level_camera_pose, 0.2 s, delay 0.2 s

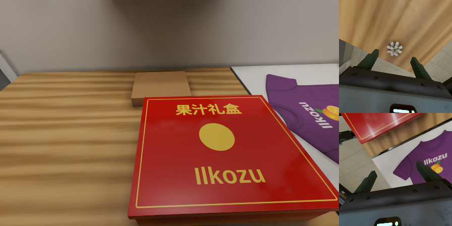R 359 158 167, 0 100 -1, 13 0 99, 110. L -568 280 111, 1 100 0, 36 0 -93, 89. Base. Head -3 43. Camera 348, 0 68 73, 100 0 0
R590540292500600499513500599110 L358570278501600500536500407089 B500500500 E500500

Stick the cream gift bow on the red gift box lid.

L358576279501600500536500407074
